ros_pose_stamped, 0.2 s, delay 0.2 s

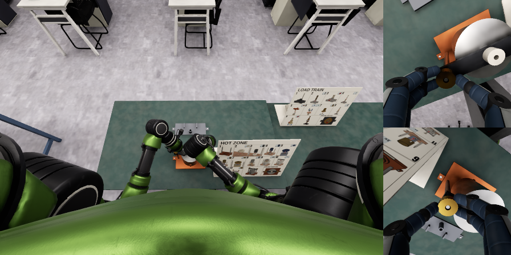R 302 -72 192, 0 0 -100, -59 81 0, 22, tips 0 -20 144, 12 18 146, -12 19 146. L 299 83 192, 0 1 -100, -52 -86 0, 22, tips 0 20 144, 12 -19 146, -12 -19 146. Base. Head 0 66. Camera 91 0 968, 41 0 -91, 0 -100 0
right_pose: {position: {x: 0.3017, y: -0.0721, z: 0.1923}, orientation: {x: -0.311, y: 0.950, z: -0.001, w: 0.000}}
right_gripper: {position: 0.0217}
right_thumb: {thumb_x: 0.0000, thumb_y: -0.0203, thumb_z: 0.1444}
right_index: {index_x: 0.0115, index_y: 0.0185, index_z: 0.1460}
right_middle: {middle_x: -0.0115, middle_y: 0.0185, middle_z: 0.1458}
left_pose: {position: {x: 0.2991, y: 0.0834, z: 0.1918}, orientation: {x: -0.963, y: 0.268, z: 0.003, w: 0.002}}
left_gripper: {position: 0.0217}
left_thumb: {thumb_x: 0.0000, thumb_y: 0.0201, thumb_z: 0.1442}
left_index: {index_x: 0.0115, index_y: -0.0190, index_z: 0.1460}
left_middle: {middle_x: -0.0115, middle_y: -0.0186, middle_z: 0.1459}
base: {forward: 0.0000, left: 0.0000, turn_left: 0.000}
head: {pan: -0.002, tilt: 1.149}

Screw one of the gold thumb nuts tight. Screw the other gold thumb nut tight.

right_pose: {position: {x: 0.3027, y: -0.0722, z: 0.1935}, orientation: {x: -0.467, y: 0.885, z: -0.001, w: 0.000}}
right_gripper: {position: 0.0265}
right_thumb: {thumb_x: 0.0000, thumb_y: -0.0227, thumb_z: 0.1447}
right_index: {index_x: 0.0115, index_y: 0.0210, index_z: 0.1464}
right_middle: {middle_x: -0.0115, middle_y: 0.0209, middle_z: 0.1461}
left_pose: {position: {x: 0.3004, y: 0.0828, z: 0.1928}, orientation: {x: -0.996, y: 0.094, z: 0.003, w: 0.001}}
left_gripper: {position: 0.0267}
left_thumb: {thumb_x: 0.0000, thumb_y: 0.0226, thumb_z: 0.1445}
left_index: {index_x: 0.0115, index_y: -0.0214, index_z: 0.1463}
left_middle: {middle_x: -0.0115, middle_y: -0.0209, middle_z: 0.1461}
base: {forward: 0.0002, left: 0.0001, turn_left: 0.000}
